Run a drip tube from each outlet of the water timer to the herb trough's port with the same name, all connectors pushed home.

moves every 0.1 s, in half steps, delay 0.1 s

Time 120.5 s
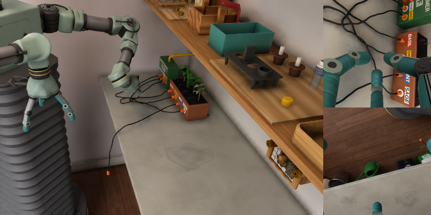C534 R417653456500600500552500586142t500418647i571541647m429541647e372589402 L483702592530562572524422558023t500519646i517490647m483490647e469629609

hold
hold
hold
hold
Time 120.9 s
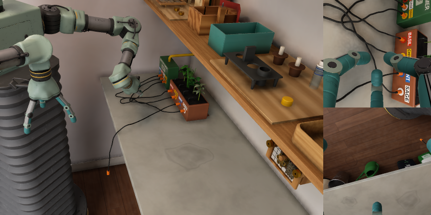C534 R417653456500600500552500586142t500418647i571541647m429541647e372589402 L483702592530562572524422558023t500519646i517490647m483490647e469628610

hold
L496498496500498500500
L479504490492492503500
L457512482481486506500
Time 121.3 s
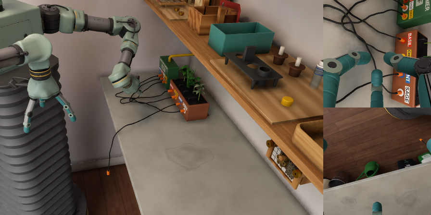C534 R417653456500600500552500586142t500418647i571541647m429541647e372589402 L483702592530562572524422558023t500519646i517490647m483490647e469628610

L438520475473480510500
L428526472469476509500
L424528470467474509500
L422528467465472509500
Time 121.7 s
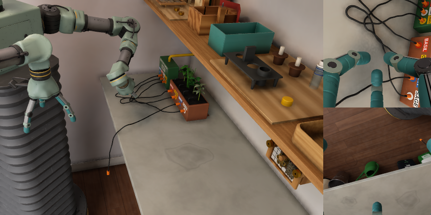C534 R417653457500600500552500586142t500418647i571541647m429541647e372589402 L474706588519573566520432570023t500519646i517490647m483490647e468630612

L423528465463472509500
L422528467463472507500
L422530467463472505500
L424532470466472503500
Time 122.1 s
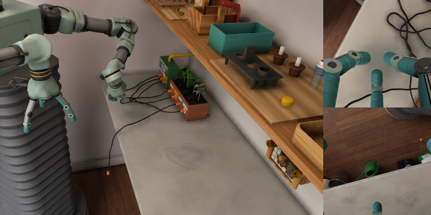C534 R417653456500600500552500586142t500418647i571541647m429541647e372589402 L460712582505586550510450586023t500519646i517490647m483490647e465633617

L426536468464472503500
L431540466464472501500
L437548465464474499500
L443554463464474497500
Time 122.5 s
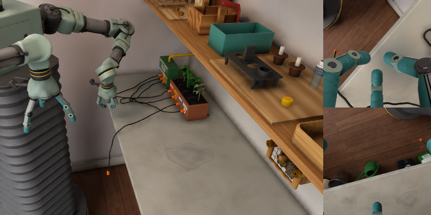C534 R417653457500600500552500586142t500418647i571541647m429541647e372589402 L445720575496596527493472596023t500519646i517490647m483490647e459638623

L453562462464472495500
L461568463464472495500
L471574465464472493500
L479578468465472491500
